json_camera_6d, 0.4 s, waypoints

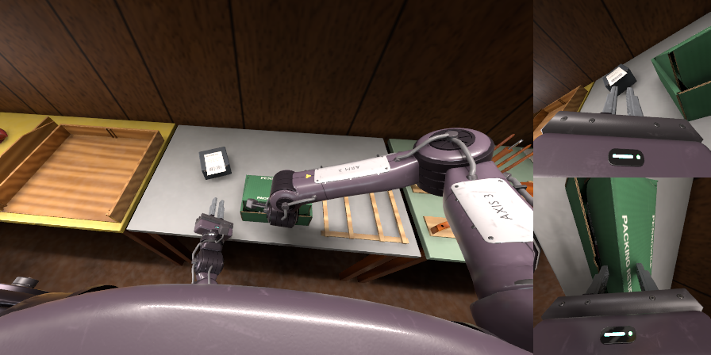R 52 86 709, 6 0 100, 7 -100 -1, 50. L -170 89 714, -4 -73 68, 79 39 47, 16. Base. Camera 759, 0 -57 -82
{"right": {"position": [0.052, 0.086, 0.709], "rotation": [-0.996, -0.072, 0.058, 0.072, -0.997, -0.008], "gripper": 0.050}, "left": {"position": [-0.170, 0.089, 0.714], "rotation": [0.613, -0.554, -0.563, 0.789, 0.394, 0.472], "gripper": 0.016}, "base": [0.000, 0.000, 0.000]}

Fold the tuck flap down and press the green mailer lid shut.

{"right": {"position": [0.051, 0.090, 0.711], "rotation": [-0.996, -0.073, 0.056, 0.072, -0.997, -0.025], "gripper": 0.084}, "left": {"position": [-0.182, 0.051, 0.748], "rotation": [0.873, -0.408, -0.269, 0.470, 0.553, 0.688], "gripper": 0.028}, "base": [0.000, 0.000, 0.000]}
